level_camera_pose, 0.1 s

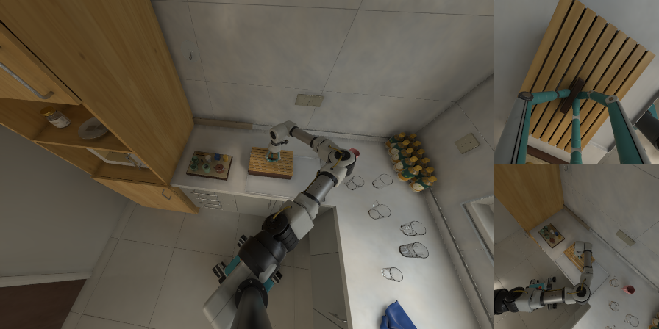R 168 986 621, 0 100 0, -14 0 -99, 5, tips 0 -20 198, 4 1 199, -3 0 199. Base. Head -46 59. Camera 1075, 0 86 51, 100 0 0
R542746405500600500486500401005t500500500i500500500m500500500 B500500500 E500500

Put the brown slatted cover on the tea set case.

R542744405500600500486500401050t500530488i461479474m539479474
